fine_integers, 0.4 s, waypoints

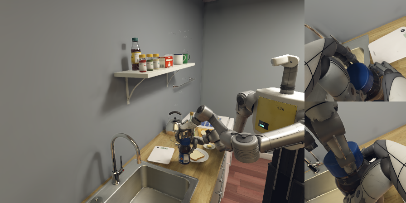R 538 -261 1062, 82 24 -52, 27 -96 -1, 68, tips 12 8 134, 25 92 135, 6 94 135, -11 91 132. L 531 -264 1130, 1 -1 -100, -90 43 -1, 58, tips 13 -14 134, 26 -87 135, 7 -88 135, -11 -46 60. Camera 1035 656 1697, -29 -92 -27, -95 31 -4
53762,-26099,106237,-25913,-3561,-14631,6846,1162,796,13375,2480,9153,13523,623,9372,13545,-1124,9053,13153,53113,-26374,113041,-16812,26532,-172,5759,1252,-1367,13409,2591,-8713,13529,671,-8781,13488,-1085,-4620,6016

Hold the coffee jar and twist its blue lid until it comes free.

53646,-26054,106418,-25988,-3649,-14677,5365,1060,4183,12873,2367,7253,13324,624,8185,13409,-1048,8450,13104,53055,-26397,113065,-21481,22865,-72,4304,1554,-4778,12701,2385,-7196,13327,660,-7149,13102,-1082,-4566,6040
